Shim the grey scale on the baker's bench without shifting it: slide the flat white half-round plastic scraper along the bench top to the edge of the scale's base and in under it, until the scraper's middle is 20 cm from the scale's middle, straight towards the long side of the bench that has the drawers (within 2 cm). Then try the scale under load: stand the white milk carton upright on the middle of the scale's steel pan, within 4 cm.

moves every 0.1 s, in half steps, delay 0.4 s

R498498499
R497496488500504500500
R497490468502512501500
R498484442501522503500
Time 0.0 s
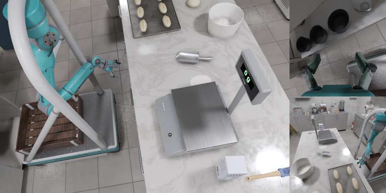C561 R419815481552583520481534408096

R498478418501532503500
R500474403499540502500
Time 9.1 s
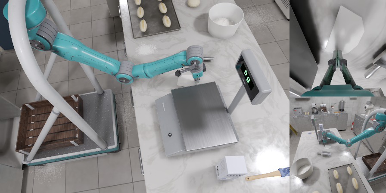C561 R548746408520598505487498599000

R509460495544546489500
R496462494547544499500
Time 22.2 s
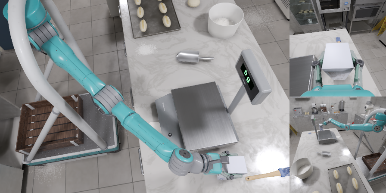C561 R565713289591541500500500400063

hold
hold
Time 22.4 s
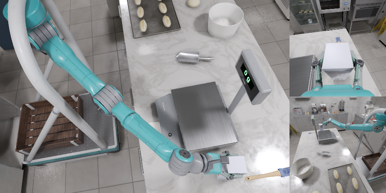C561 R565713289591541500499500400063

hold
hold
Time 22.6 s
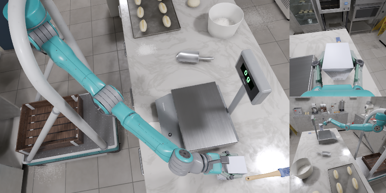C561 R565713289591541500500500400063

R499484502
R499470502
R497452503
R497440503
R495446502
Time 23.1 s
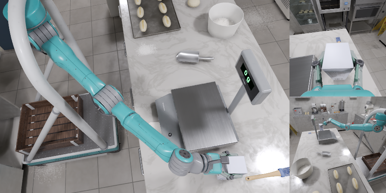C561 R565713289591541500500500400063

R497458503
R497474503
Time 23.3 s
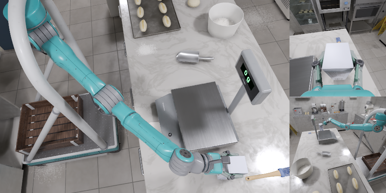C561 R566710289591541500499500400063

hold
hold
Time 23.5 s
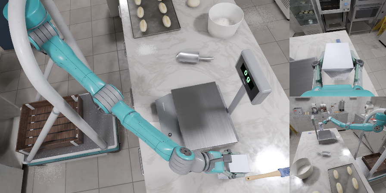C561 R565704289591541500499500400062

hold
R494472504501502498500
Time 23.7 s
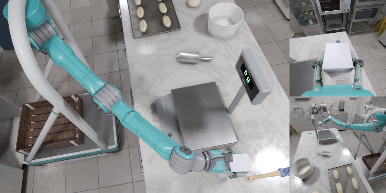C561 R565702289591541500500500400062

R490450508501504498500
R483426519498504499500
R477414531498504499500
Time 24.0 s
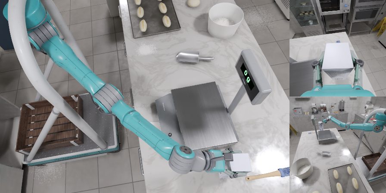C561 R566702289591541500500500400062

R472410547
R469418563499502497500
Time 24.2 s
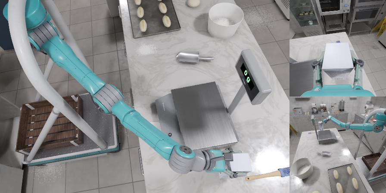C561 R565699289591541499498501400063

R467438577
R469454589
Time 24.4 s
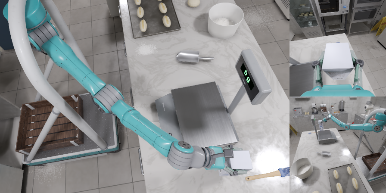C561 R563692291591542497497500400063

R471474599
R472488601
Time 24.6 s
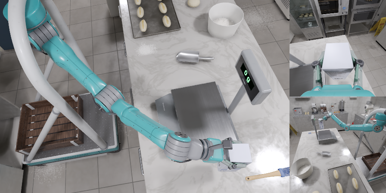C561 R560683297591542496496500400063

R475496603
R475498603
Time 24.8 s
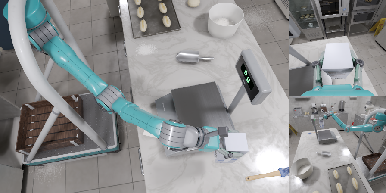C561 R557677306591542495495500400063

R475500605
R474504600501500498500
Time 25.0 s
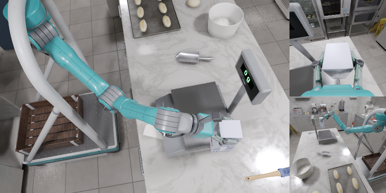C561 R553675319591541495495500400063

R477516586
R482528569
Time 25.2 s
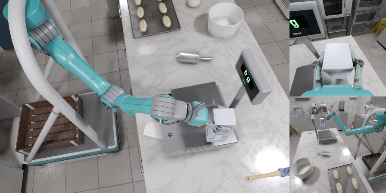C561 R551676327591541495495500400063

R489534539
R493530515
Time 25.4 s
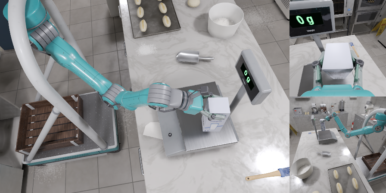C561 R547677341591541495495500400062

R497524503
R497516501
